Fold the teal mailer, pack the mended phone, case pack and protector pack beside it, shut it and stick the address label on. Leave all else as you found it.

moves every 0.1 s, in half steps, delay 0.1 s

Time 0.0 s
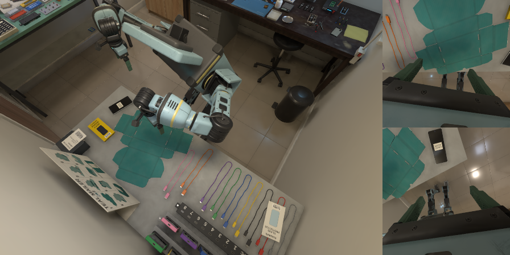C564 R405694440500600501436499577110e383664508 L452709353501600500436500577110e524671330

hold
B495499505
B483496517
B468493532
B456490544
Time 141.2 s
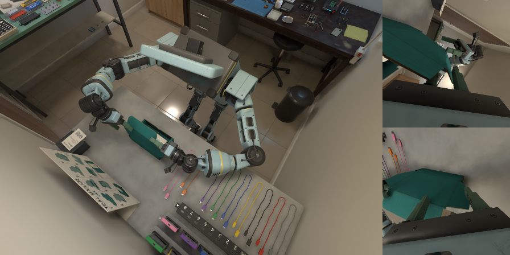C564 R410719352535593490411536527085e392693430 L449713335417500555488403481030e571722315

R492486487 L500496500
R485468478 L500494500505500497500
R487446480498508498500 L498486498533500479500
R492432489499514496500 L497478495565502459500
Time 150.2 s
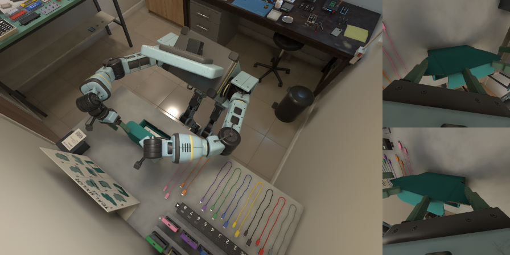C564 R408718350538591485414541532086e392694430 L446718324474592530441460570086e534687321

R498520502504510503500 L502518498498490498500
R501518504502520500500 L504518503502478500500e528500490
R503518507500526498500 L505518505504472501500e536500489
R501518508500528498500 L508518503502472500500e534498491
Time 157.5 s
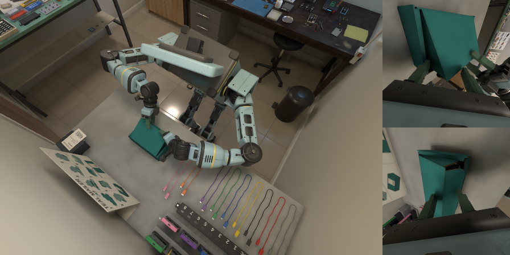C564 R439736364486587453525549584047e388688440 L460736349451565559460424550076e563710314

R496514497477484507500
R498512500498490502495
R502512502517496496500
R503510505527500496500
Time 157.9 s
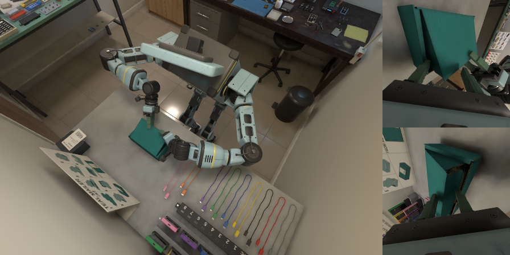C564 R439738364489577437514564576043e384693446 L460736349451565559460424550076e563710314

R502506500521500497500
R500504498510500499500
R500504498
hold
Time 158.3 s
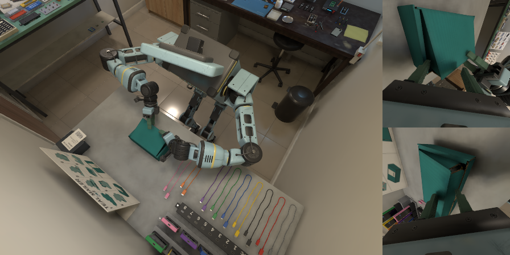C564 R439739365491584447515554583043e386691443 L460736349451565559460424550076e563710314

L504510499
R500504500510500497500 L524490487
R504506503523502495507 L550472477
R509510507539510494500 L570468476e566484505
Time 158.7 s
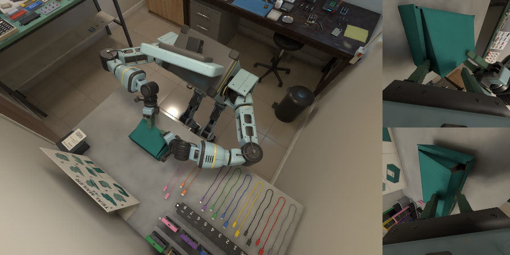C564 R439739365491586449516551584043e386691443 L462736348452565559459424550078e565709314

R516514514550514489500 L581476483e575486511
R516520514550508489500 L585484488e579494515
R510522512542500490500 L578488489e574496519
R507524509533496493500 L549494495
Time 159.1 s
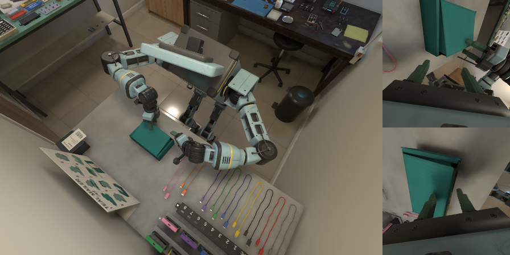C564 R442741367495598480524521595050e391689434 L478730344451565559459424550078e581707316

R505520505527494494500
R504522503517494496500
R502518500506498499500
hold
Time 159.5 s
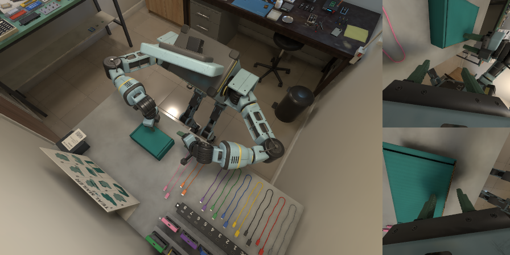C564 R443746369500600499522501598050e394691428 L484729343452565559459424550078e587707318

R502508500
hold
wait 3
L502500498
hold
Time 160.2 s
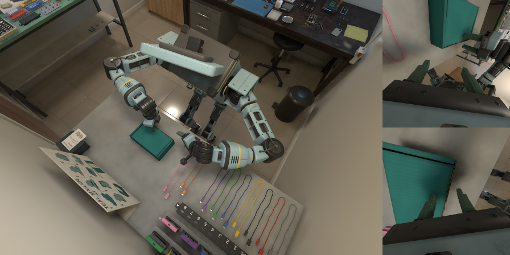C564 R443746369499600499522501598050e394691428 L484729343452565559459424550078e587707318

hold
L500500500
hold
R500500500502498498506
R490468501
R474436500498500500500
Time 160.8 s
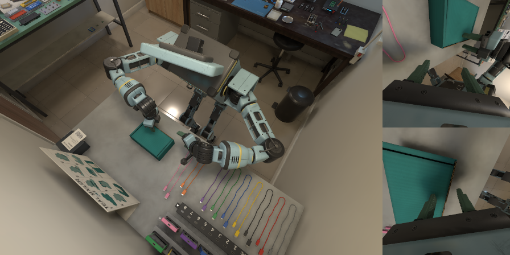C564 R443746369499600500522500598050e394691428 L485729343452565559459424550078e587707318

R442444498485506506500
R410476495472512514500
R394492495463516517500e460500581
R392496493461516517500e464504584
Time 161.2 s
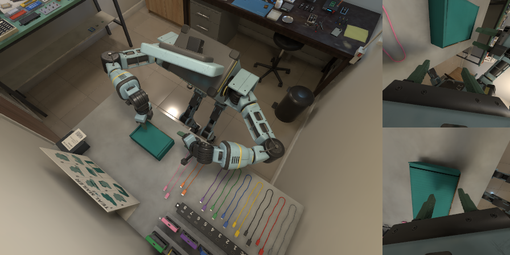C564 R431737368494599489525512596056e390687436 L485729343452565559459424550078e587707318

R394494493463514519500e468508582
R394490493463516519500
R392492495461516519500
R392494495461516519500
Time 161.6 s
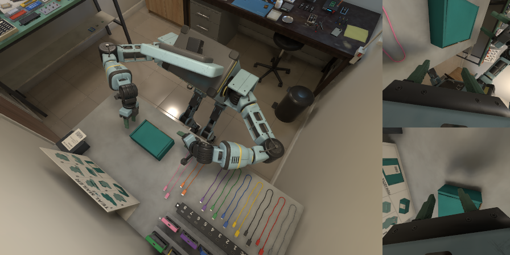C564 R407735367478591464532542585056e382689454 L485729343452565559459424550078e587707318

R394492495463516519500 L500500500
R395490497463516519500
R393490497461514519500
R393490497461514519500e496526556
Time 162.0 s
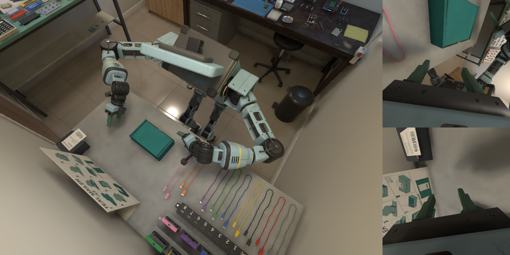C564 R384733366461573444533568565056e379696469 L485729343452565559459424550078e587707318

R395488499463516519500
R401488500465514517500
R413492500474510512500
R427496502485506508500
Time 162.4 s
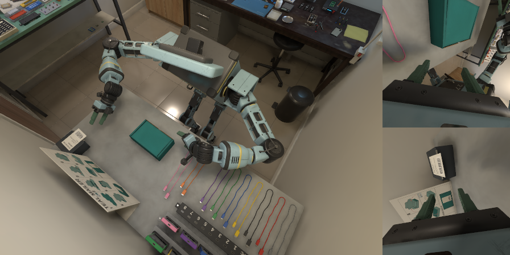C564 R361731366446549431528587540056e379702479 L485729343452565559459424550078e587707317

R447496501493504503500
R462498501
R482498499
R494500501
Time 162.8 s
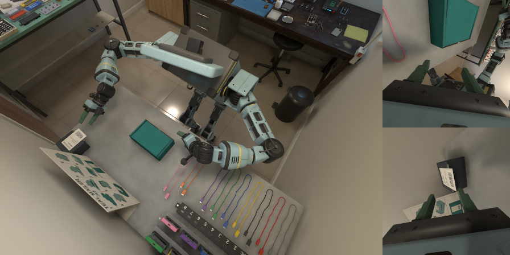C564 R348731366442542430527591533056e379705481 L485729343452565559459424550078e587707317

hold
hold
R496532497
R489560494
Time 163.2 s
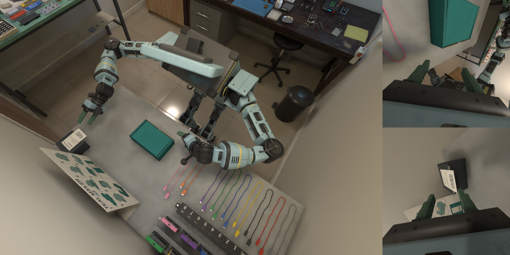C564 R347731366442542430527591533056e379705481 L485729343452565559459424550078e587707317

R477560480e499520480
R468540467498502500500e499510465
R469522463e499506462
R472510468500500500460e499502462
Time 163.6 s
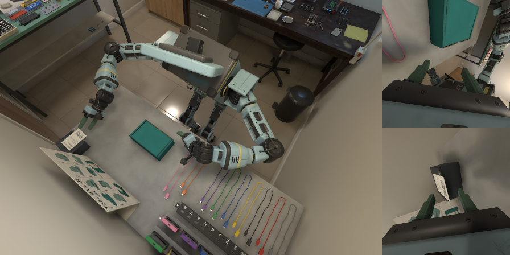C564 R343742362442542430527591532056e378708477 L485729343452565559459424550078e587707318

R483502479500500500460
R495500493500500500460
R500498500500500500468
hold
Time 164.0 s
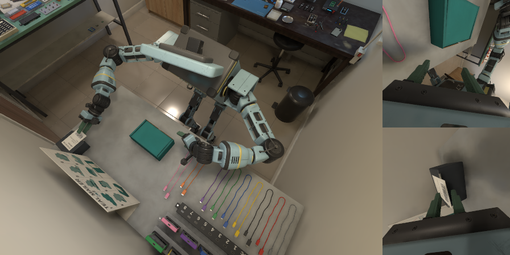C564 R339743358442542430527591532017e378709471 L485729343452565559459424550078e587707317

hold
hold
hold
hold
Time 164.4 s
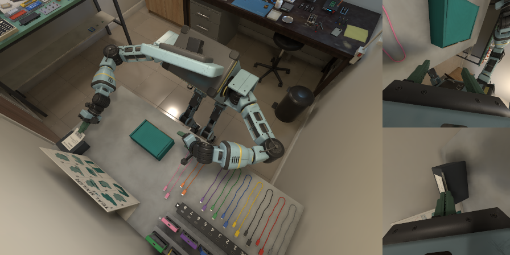C564 R339741357442541430526591531001e378709472 L485729343452565559459424550078e587707318

hold
R502506502
R502482502
R506454503
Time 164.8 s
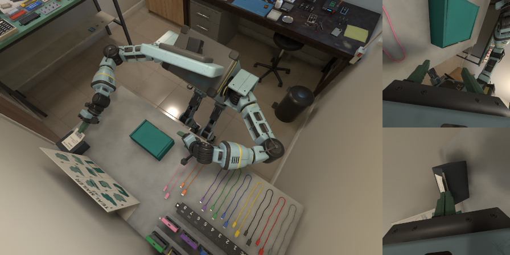C564 R339741357442541430526591532000e378709472 L485729343452565559459424550078e587707318

R526422504
R550412503
R582436504e501466504
R611468504
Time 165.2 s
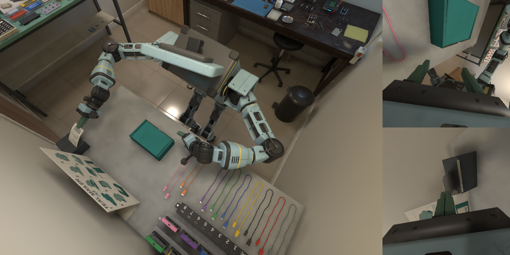C564 R346725358442542430527591532000e378703473 L485729343452565559459424550078e587707318

R623488503502498500500
R625496502
R627504502
R627510502e503496452
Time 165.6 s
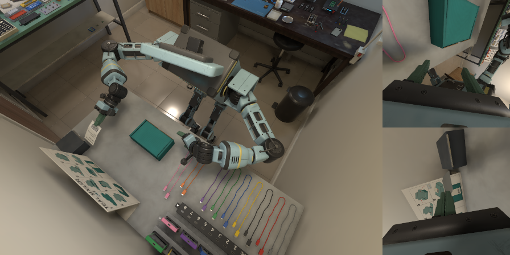C564 R373722359442542430526591533000e379700470 L485729343452565559459424550078e587707318

R627512504500498500500e509492439
R627510504e512490429
R627510504500498500500
R625510502
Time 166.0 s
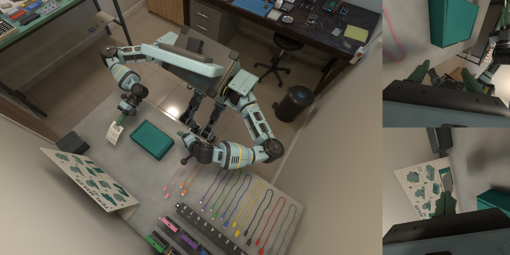C564 R401724359443542429526591533000e380698458 L485729343452565559459424550078e587707317

R621512501e535494398
R615510502502498498500e547468400
R602508505e557444411
R584506504e555442427
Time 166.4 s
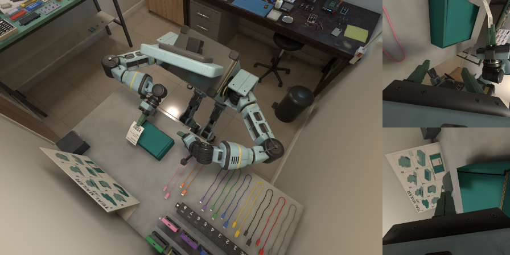C564 R427726360444542428526591533000e388696436 L485729343452565559459424550078e587707317

R562506503e550454445
R542504500500500500500e542460462
R522504501e525478479
hold
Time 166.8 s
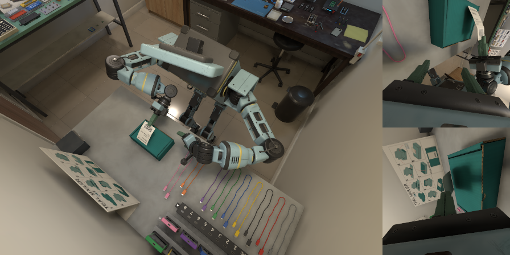C564 R439727360444542428526591533000e399685423 L485729343452565559459424550078e587707317

hold
hold
R499516494e505494497
R499530492e513484492
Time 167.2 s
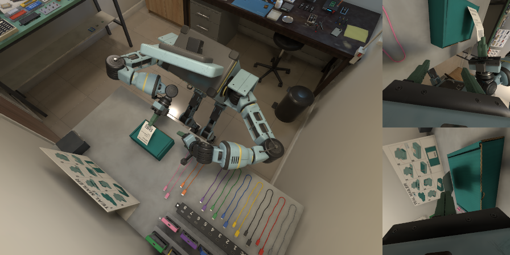C564 R440728360444542428526591533000e400684423 L485729343452565559459424550078e587707317

R504536501e518484486
R510538512e525484481
R510540516e527488480
R508538513e525486481
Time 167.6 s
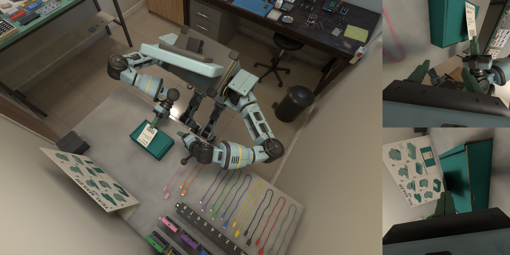C564 R441736361444542428525591533000e404680420 L485729343452565559459424550078e587707318

R507536509e529486480
R505530505e527486482
R502518502e516492490
hold
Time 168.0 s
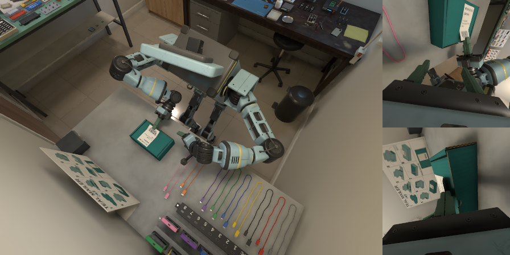C564 R442742362444541428525591533000e410677416 L485729343452565559459424550078e587707318

hold
hold
R500500502502500498514
R502498502
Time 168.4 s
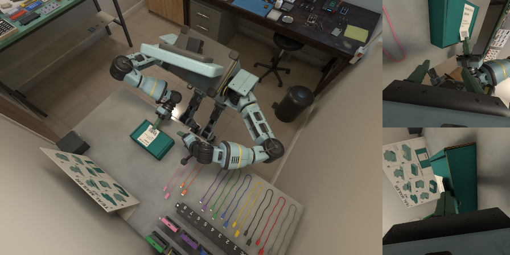C564 R442743362444541428525591532000e410677415 L485729343452565559459424550078e587707318

R508494511
R519496525504500499500
R529490537511500494500
R531482539520500485500
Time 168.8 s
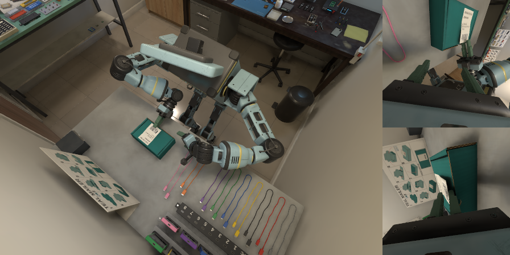C564 R445742366445544429526590535014e411677415 L485729343452565559459424550078e587707318

R517460525538502473500
R498444500552502461500
R478460469557500454500
R463488446557498452500
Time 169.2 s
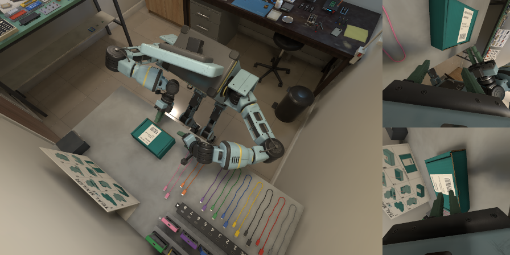C564 R447733369458574448545567559014e404672425 L485729343452565559459424550078e587707318

R456506441553498455500
R458508443550500459500
R459512446543500466500
R456520441534498473500
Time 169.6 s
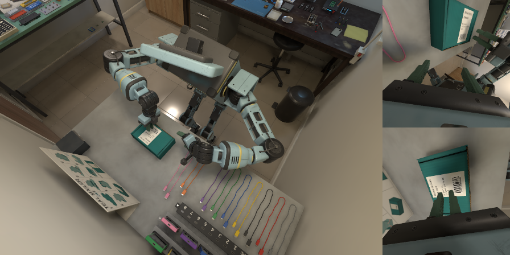C564 R438734357487598483560521577014e398679428 L485729343452565559459424550078e587707317

R459536448523498483500
R471550463509500493500
R484550482
R493540493
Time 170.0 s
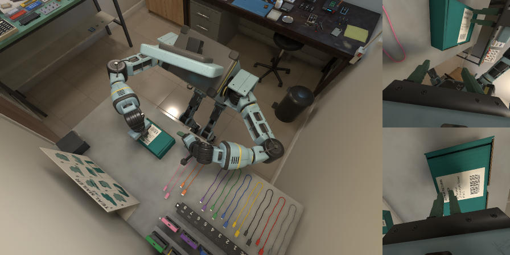C564 R430743348498600498561503579014e401688420 L485729343452565559459424550078e587707318

R498524498e500504498
hold
R500500500
R500486500
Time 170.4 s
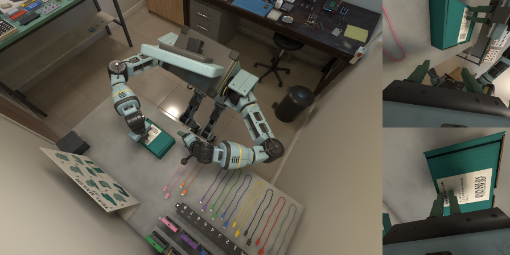C564 R430745347498600497561504579014e401690419 L485729343452565559459424550078e587708317

R514480518
R536488548
R536508548
R517526523
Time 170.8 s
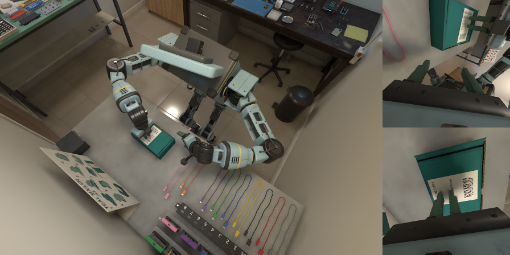C564 R435743353498600497561504579014e400688422 L485729343452565559459424550078e587708317

R503528505
hold
R498502500
R500486500
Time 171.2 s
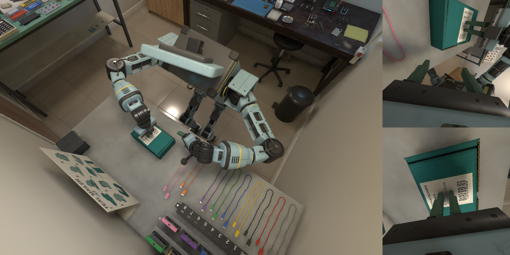C564 R436746355498600497561504579014e398689423 L485729343452565559459424550078e587708317

R514480518
R536488546
R536508546
R517526523
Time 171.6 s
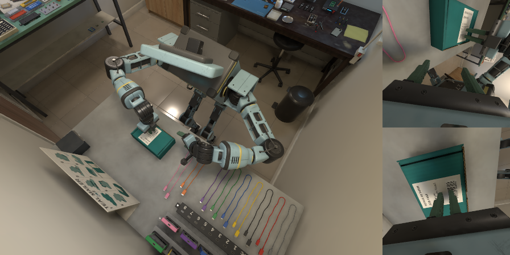C564 R441744361498600497561504579014e398687424 L485729343452565559459424550078e587708317

R503528505
hold
R498502498e502496498
R498486498e504484501
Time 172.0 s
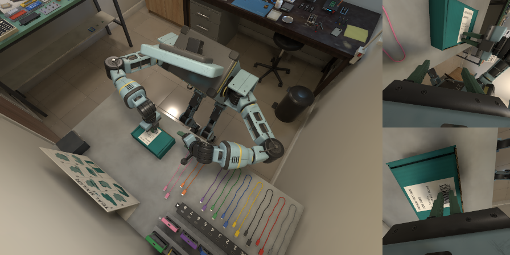C564 R442746362497600497561504579014e397688425 L485729343452565559459424550078e587708317

R498480498
R500486500
hold
hold
